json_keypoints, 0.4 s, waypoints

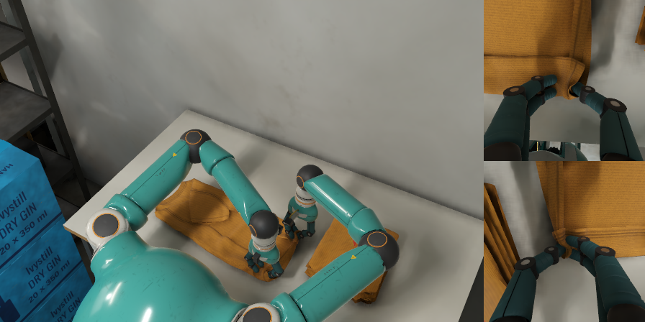R 513 -56 28, -9 9 -99, -1 100 9, 0, tips 0 -5 145, 12 10 147, -12 12 145. L 354 -49 28, 9 8 -99, 0 -100 -8, 23, tips 0 21 145, 12 -19 146, -12 -19 146. Camera -362 -589 1327, 55 46 -70, 60 -80 -5
{"right": {"points": [523.5, -66.4, 147.4, 513.0, -66.2, 27.4, 512.8, -46.2, 29.1], "thumb": [0.0, -5.5, 144.7], "index": [11.5, 9.6, 147.3], "middle": [-11.5, 12.4, 145.3]}, "left": {"points": [343.5, -58.8, 147.0, 353.9, -70.3, 26.1, 353.8, -27.6, 29.6], "thumb": [0.0, 20.9, 145.2], "index": [11.5, -19.1, 146.3], "middle": [-11.5, -19.2, 146.2]}}

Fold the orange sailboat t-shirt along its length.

{"right": {"points": [523.5, -66.3, 147.3, 512.9, -66.1, 27.4, 512.7, -46.2, 29.1], "thumb": [0.0, 21.9, 126.9], "index": [11.5, -16.0, 133.6], "middle": [-11.5, -8.0, 135.6]}, "left": {"points": [343.7, -58.0, 149.0, 354.1, -66.1, 28.4, 354.0, -30.2, 31.3], "thumb": [0.0, 15.5, 142.9], "index": [11.5, -15.2, 145.0], "middle": [-11.5, -15.2, 145.0]}}
